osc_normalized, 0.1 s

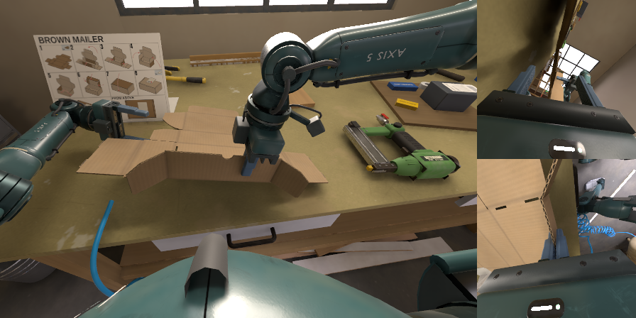R 359 -56 126, 0 21 -98, -100 1 0, 3. L 571 208 98, -18 -97 -19, 16 -22 96, 80. Base. Head -7 46. Camera 109 -10 414, 69 -8 -72, -12 -99 0

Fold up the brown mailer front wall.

[0.000, 0.000, 0.000, 0.000, 0.000, 0.000, 1.00, -0.014, -0.076, -0.015, 0.000, 0.000, 0.007, 0.12, 0.000, 0.000, 0.000, 0.000, 0.000]
